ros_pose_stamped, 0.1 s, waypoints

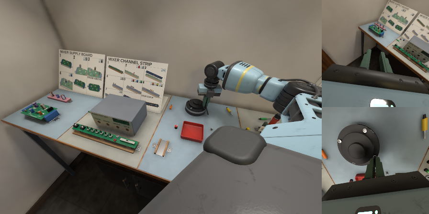R 418 -614 84, -1 -1 -100, -73 -69 2, 4. L 551 350 263, 85 -34 -41, -37 -93 0, 25. Base. Head -40 40. Camera 153 -55 533, 59 -49 -64, -64 -76 0
right_pose: {position: {x: 0.4184, y: -0.6137, z: 0.0843}, orientation: {x: 0.918, y: -0.396, z: -0.004, w: 0.008}}
right_gripper: {position: 0.0042}
left_pose: {position: {x: 0.5506, y: 0.3499, z: 0.2629}, orientation: {x: 0.825, y: -0.160, z: 0.532, w: 0.100}}
left_gripper: {position: 0.0254}
base: {forward: 0.0000, left: 0.0000, turn_left: 0.000}
head: {pan: -0.700, tilt: 0.696}

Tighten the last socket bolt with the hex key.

right_pose: {position: {x: 0.4190, y: -0.6136, z: 0.0815}, orientation: {x: 0.922, y: -0.388, z: -0.006, w: 0.007}}
right_gripper: {position: 0.0003}
left_pose: {position: {x: 0.5508, y: 0.3498, z: 0.2627}, orientation: {x: 0.825, y: -0.156, z: 0.533, w: 0.103}}
head: {pan: -0.697, tilt: 0.697}
